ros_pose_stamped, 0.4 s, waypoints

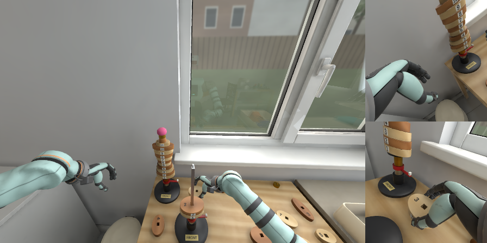R 551 -39 65, -16 49 -86, 95 32 0, 53, tips 12 7 104, 18 74 105, 3 72 105. L 461 300 224, 0 -21 -98, -100 -1 0, 34, tips 13 -16 104, 18 -63 105, 4 -63 105. Base. Head 3 18. Camera 163 6 629, 90 5 -43, 5 -100 -1
right_pose: {position: {x: 0.5513, y: -0.0389, z: 0.0651}, orientation: {x: -0.563, y: -0.782, z: -0.157, w: 0.217}}
right_gripper: {position: 0.0531}
right_thumb: {thumb_x: 0.0122, thumb_y: 0.0073, thumb_z: 0.1045}
right_index: {index_x: 0.0176, index_y: 0.0736, index_z: 0.1054}
right_middle: {middle_x: 0.0033, middle_y: 0.0723, middle_z: 0.1048}
left_pose: {position: {x: 0.4612, y: 0.3000, z: 0.2239}, orientation: {x: 0.706, y: -0.700, z: 0.073, w: 0.075}}
left_gripper: {position: 0.0336}
left_thumb: {thumb_x: 0.0127, thumb_y: -0.0163, thumb_z: 0.1045}
left_index: {index_x: 0.0178, index_y: -0.0626, index_z: 0.1052}
left_middle: {middle_x: 0.0037, middle_y: -0.0626, middle_z: 0.1053}
base: {forward: 0.0000, left: 0.0000, turn_left: 0.000}
head: {pan: 0.052, tilt: 0.309}

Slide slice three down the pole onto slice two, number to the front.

right_pose: {position: {x: 0.5256, y: -0.0354, z: 0.2052}, orientation: {x: -0.555, y: -0.788, z: -0.154, w: 0.217}}
right_gripper: {position: 0.0390}
right_thumb: {thumb_x: 0.0135, thumb_y: 0.0275, thumb_z: 0.1018}
right_index: {index_x: 0.0170, index_y: 0.0590, index_z: 0.1045}
right_middle: {middle_x: 0.0036, middle_y: 0.0660, middle_z: 0.1039}
left_pose: {position: {x: 0.4610, y: 0.3002, z: 0.2238}, orientation: {x: 0.706, y: -0.700, z: 0.073, w: 0.074}}
left_gripper: {position: 0.0333}
left_thumb: {thumb_x: 0.0128, thumb_y: -0.0161, thumb_z: 0.1045}
left_index: {index_x: 0.0178, index_y: -0.0619, index_z: 0.1052}
base: {forward: 0.0000, left: 0.0002, turn_left: 0.000}
head: {pan: 0.052, tilt: 0.308}
